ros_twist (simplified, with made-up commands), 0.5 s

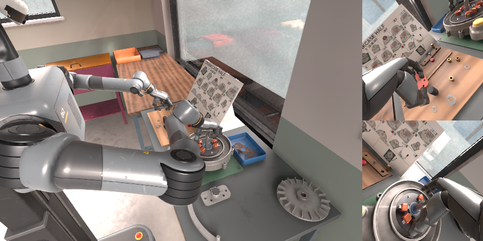R 585 25 122, 0 -2 -100, 99 17 0, 96, tips 17 -13 122, 29 106 123, 6 107 125, -13 40 66. L 484 379 102, -1 0 -100, -97 25 1, 12, tips 17 -26 108, 26 -66 109, 6 -44 75, -13 -40 67. Base. Camera 286 -575 702, 24 78 -58, 93 -35 -8

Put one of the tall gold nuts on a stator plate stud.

right_twist: {linear: {x: 0.002, y: -0.002, z: 0.002}, angular: {x: 0.00, y: 0.00, z: 0.00}}
right_gripper: {position: 0.096}
right_thumb: {thumb_x: 0.000, thumb_y: 0.000, thumb_z: 0.000}
right_index: {index_x: 0.000, index_y: 0.000, index_z: 0.000}
right_middle: {middle_x: 0.000, middle_y: 0.000, middle_z: 0.000}
right_ring: {ring_x: 0.000, ring_y: 0.000, ring_z: 0.000}
left_twist: {linear: {x: 0.000, y: 0.000, z: 0.000}, angular: {x: 0.00, y: 0.00, z: 0.00}}
left_gripper: {position: 0.012}
left_thumb: {thumb_x: 0.000, thumb_y: 0.000, thumb_z: 0.000}
left_index: {index_x: 0.000, index_y: 0.000, index_z: 0.000}
left_middle: {middle_x: 0.000, middle_y: 0.000, middle_z: 0.000}
left_ring: {ring_x: 0.000, ring_y: 0.000, ring_z: 0.000}
cmd_vel: {linear: {x: 0.000, y: 0.000}, angular: {z: 0.000}}
